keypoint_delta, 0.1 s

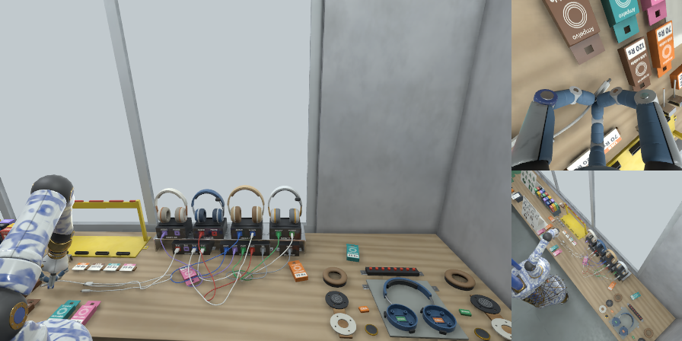R -849 741 857, -44 90 -1, -46 -22 86, 3, tips 0 -12 131, 8 4 129, -6 5 133. Base. Camera 784, -1 33 94, 100 4 0

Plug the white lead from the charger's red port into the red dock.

R500500501497498503501500495t500503498i499500499m506495495 B500500500
